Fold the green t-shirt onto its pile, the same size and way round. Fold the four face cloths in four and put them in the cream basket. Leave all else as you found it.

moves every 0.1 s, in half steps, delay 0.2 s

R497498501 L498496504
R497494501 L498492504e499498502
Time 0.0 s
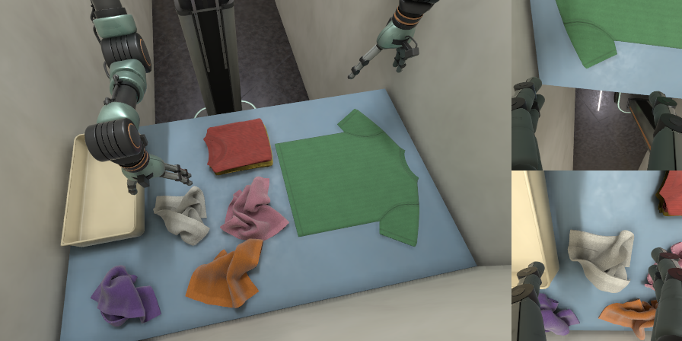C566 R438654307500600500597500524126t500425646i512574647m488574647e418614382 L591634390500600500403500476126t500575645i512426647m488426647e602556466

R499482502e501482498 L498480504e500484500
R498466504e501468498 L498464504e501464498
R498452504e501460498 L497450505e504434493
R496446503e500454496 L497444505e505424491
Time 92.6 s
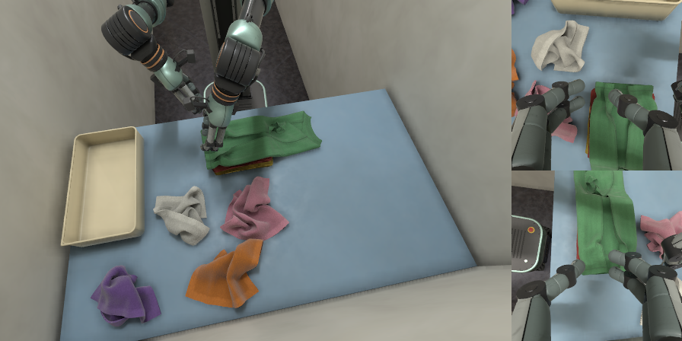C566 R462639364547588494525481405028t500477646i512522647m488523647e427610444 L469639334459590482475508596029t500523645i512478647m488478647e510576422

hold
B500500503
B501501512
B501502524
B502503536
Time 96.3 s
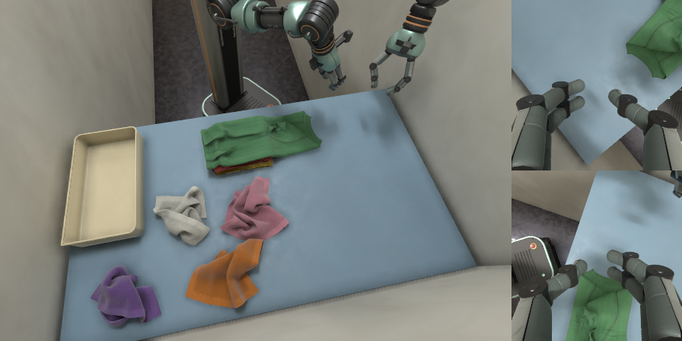C566 R559645390538591514549492413024t500479646i512520647m488520647e480615434 L596639378483590459416508553029t500523645i512478647m488478647e565577470

R481514492503534506500
R484514491504534509500
R487514491504536509500
R490516492504536509500
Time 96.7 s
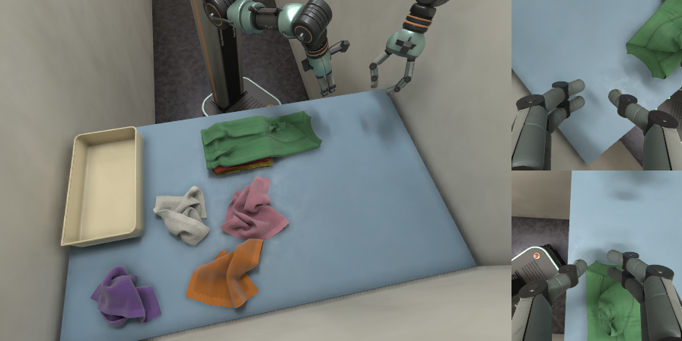C566 R555648388536593507525497403024t500479646i512520647m488520647e478616436 L596639378483590459416508553029t500523645i512478647m488478647e565577470

R492516493504536509500
R494516494504534509500
R495516493503534506500
R495516493503534506500
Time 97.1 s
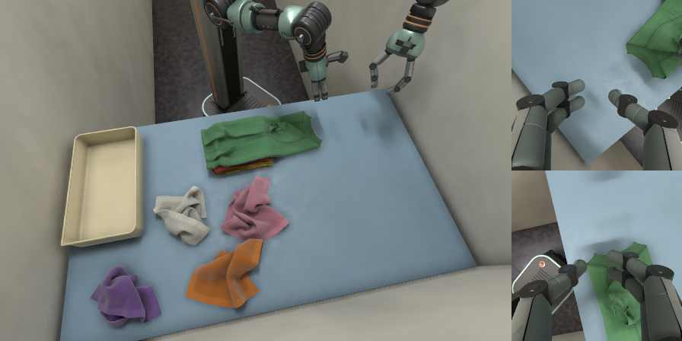C566 R553652386530595502499502400024t500479646i512520647m488520647e478616437 L596639378483590459416508553029t500523645i512478647m488478647e565577470

R495516493504534509500
R497516494504536509500
R497518494502534508500
R496518491503534506500
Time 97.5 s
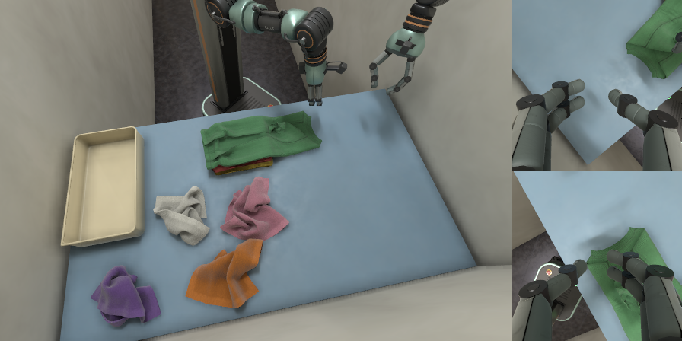C566 R552656384525597498474504404024t500479646i512520647m488520647e479616437 L596639378483590459416508553029t500523645i512478647m488478647e565577470

R496518491503534506500
R496518491504534509500
R498518495504534509500
R499518493502534508500
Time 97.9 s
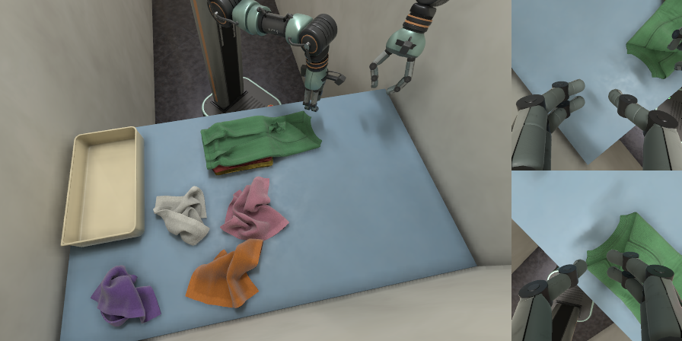C566 R551660381518598495450505413024t500479646i512520647m488520647e481615437 L596639378483590459416508553029t500523645i512478647m488478647e565577470

R499520493503534506500
R499520490505536507500
R499520490505536507500
R499520490502534508500
